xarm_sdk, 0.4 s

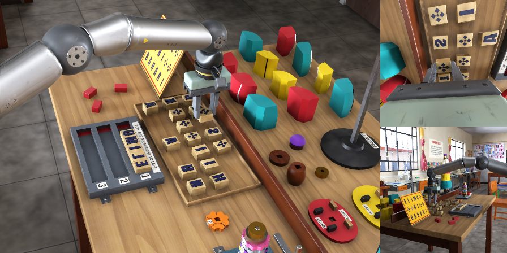R 726 208 833, 0 0 -100, -100 -4 0, 35. Base. Camera 277 -789 1643, 30 73 -62, 94 -34 5
arm.set_servo_cartesian([726.3, 208.2, 833.2, -179.9, 0.0, -87.5])
arm.set_gripper_position(269)
base.move(0.0, 0.0, 0.0)

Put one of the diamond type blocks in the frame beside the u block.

arm.set_servo_cartesian([659.3, 217.1, 859.4, -178.0, -0.1, -88.1])
arm.set_gripper_position(199)
base.move(0.1, 0.0, 0.0)
